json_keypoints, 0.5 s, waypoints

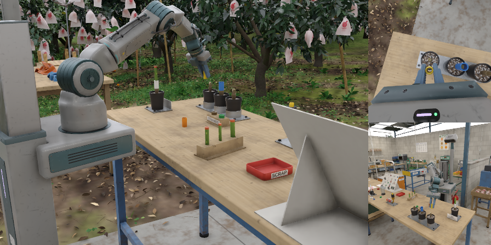R 795 241 168, 46 4 -89, 11 -99 1, 17. Base. Camera -485 -1195 480, 60 75 -27, 78 -63 -2
{"arm": {"points": [739.7, 236.6, 274.1, 793.3, 259.5, 167.6, 797.3, 222.8, 168.1]}, "base": [0.0, 0.0, 0.000]}

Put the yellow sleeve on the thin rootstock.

{"arm": {"points": [751.8, 236.6, 272.9, 805.8, 258.2, 166.5, 809.5, 224.4, 167.0]}}
